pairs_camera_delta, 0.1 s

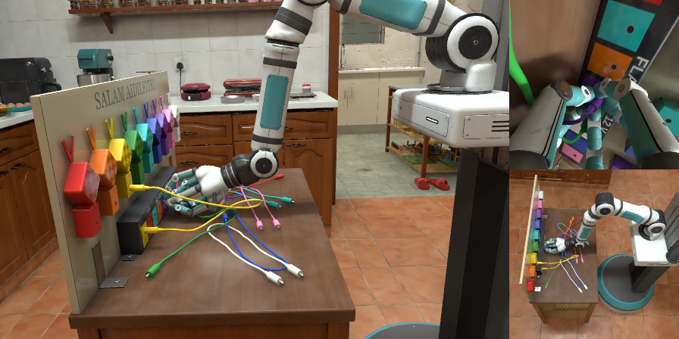R -206 80 975, -91 40 13, -33 -87 36, 9, tips 0 -11 144, 12 -7 145, 10 13 143, -6 9 145, -9 -3 142. Base. Camera 1184, -4 -96 -28

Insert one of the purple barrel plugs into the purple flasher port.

position x=+3 y=-1 z=-1 rotation rx=-0.1 ry=-0.7 rz=+1.2 grip=+20 thumb thumb_x=+0 thumb_y=-12 thumb_z=+3 index index_x=+11 index_y=+0 index_z=+1 middle middle_x=+4 middle_y=+6 middle_z=+4 ring ring_x=-8 ring_y=+11 ring_z=+3 little little_x=-14 little_y=-5 little_z=+5 | base forward=+0 left=+0 turn_left=+0.0
